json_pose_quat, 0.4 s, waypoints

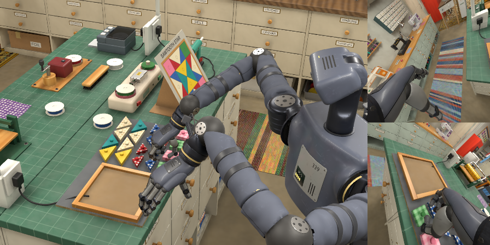R 385 -478 916, 0 0 -100, 100 2 0, 14, tips 17 26 106, 17 67 108, 6 43 74, -10 40 66, -21 39 60. L 537 -7 1171, 0 0 -100, -100 0 0, 96, tips 15 12 123, 21 -106 124, 4 -106 125, -13 -107 122, -28 -104 102. Camera 851 926 2064, -30 -78 -56, -94 35 1
{"right": {"position": [0.385, -0.478, 0.916], "rotation": [0.000, -0.699, -0.715, 0.001], "gripper": 0.014, "thumb": [0.017, 0.026, 0.106], "index": [0.017, 0.067, 0.108], "middle": [0.006, 0.043, 0.074], "ring": [-0.010, 0.040, 0.066], "little": [-0.021, 0.039, 0.060]}, "left": {"position": [0.537, -0.007, 1.171], "rotation": [0.000, 0.707, -0.707, 0.000], "gripper": 0.096, "thumb": [0.015, 0.012, 0.123], "index": [0.021, -0.106, 0.124], "middle": [0.004, -0.106, 0.125], "ring": [-0.013, -0.107, 0.122], "little": [-0.028, -0.104, 0.102]}}

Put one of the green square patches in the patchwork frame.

{"right": {"position": [0.385, -0.482, 0.879], "thumb": [0.018, 0.026, 0.107]}, "left": {"position": [0.536, -0.007, 1.171]}}
